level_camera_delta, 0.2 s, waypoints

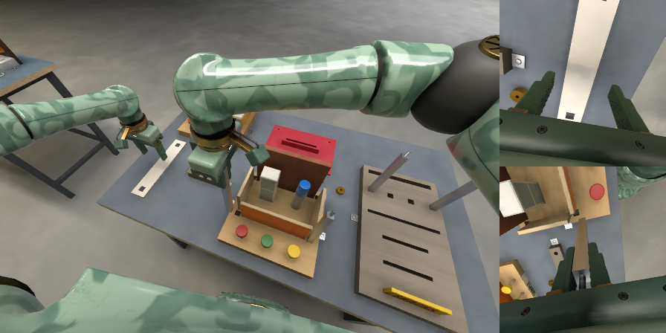R -56 348 227, 0 100 0, -36 0 -93, 15. L -335 508 436, 0 100 0, -94 0 34, 72. Base. Camera 585, 0 80 60, 100 0 0

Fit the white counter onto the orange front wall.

R508526504500500500485 L501500500500500500500 B500500500
